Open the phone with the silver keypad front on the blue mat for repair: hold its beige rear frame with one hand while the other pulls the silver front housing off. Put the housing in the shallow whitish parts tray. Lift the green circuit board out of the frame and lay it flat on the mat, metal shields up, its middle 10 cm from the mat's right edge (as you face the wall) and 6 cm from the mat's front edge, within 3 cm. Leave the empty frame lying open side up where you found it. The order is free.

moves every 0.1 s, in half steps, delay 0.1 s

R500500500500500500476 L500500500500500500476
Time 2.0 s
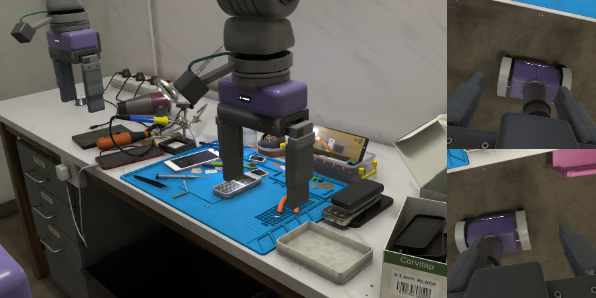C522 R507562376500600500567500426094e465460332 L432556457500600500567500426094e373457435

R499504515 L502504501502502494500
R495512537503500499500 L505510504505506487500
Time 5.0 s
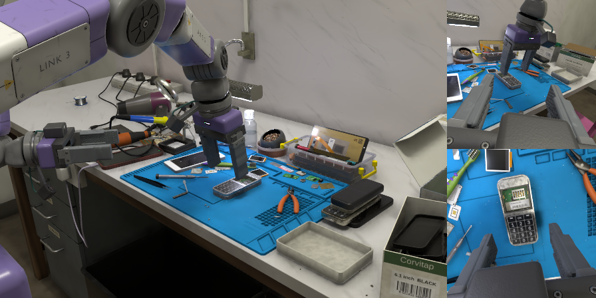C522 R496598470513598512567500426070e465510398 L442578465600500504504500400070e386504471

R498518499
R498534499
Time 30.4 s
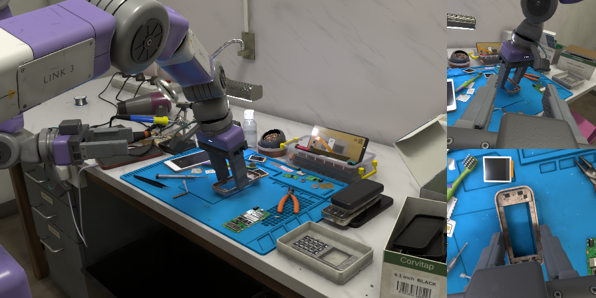C522 R498607473519597518567501426047e466516399 L450577465600500504504500400060e390503470

R500516500500500500517
R500508500
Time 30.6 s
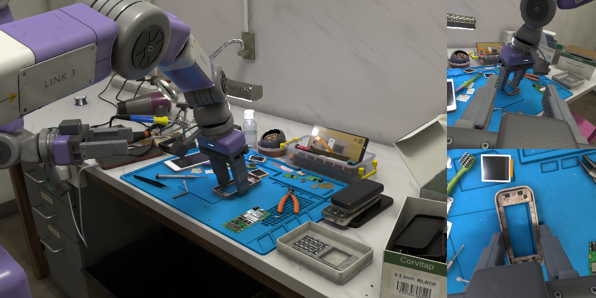C522 R498609473519597518567500426047e466517399 L450577465600500504504500400060e390503470

R500502500
hold
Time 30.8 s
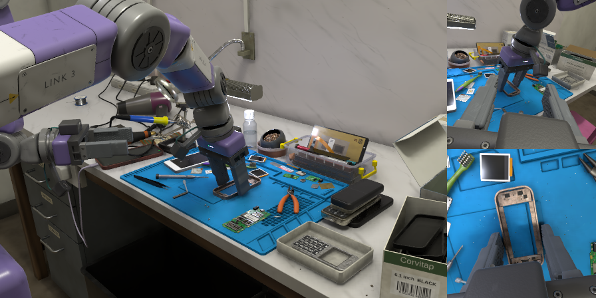C522 R498609473519597518567501426064e466517400 L450577465600500504504500400060e390503470

hold
hold
hold
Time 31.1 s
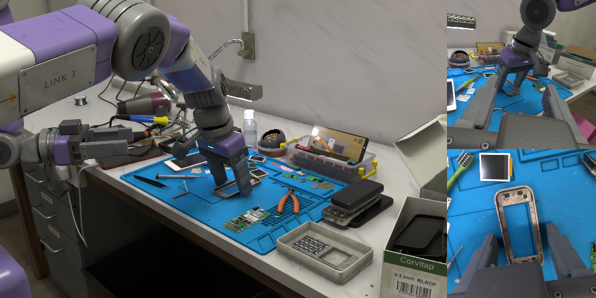C522 R498609473519597518567501426064e466517400 L450577465600500504504500400060e390503470

hold
R500480500
R499458497
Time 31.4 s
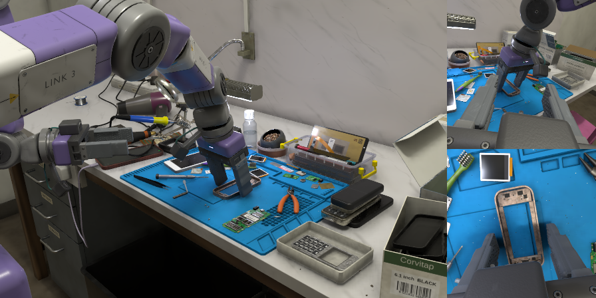C522 R498609473519597518567501426064e466517400 L450577465600500504504500400060e390503470

R492438487497500501500
R484432473497500503530
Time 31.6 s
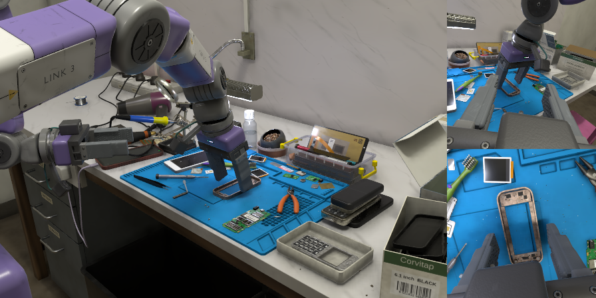C522 R498605473519596518567501426064e466514399 L450577465600500504504500400060e390503470

R476430455494500506500
R468436442493500508500e509420457
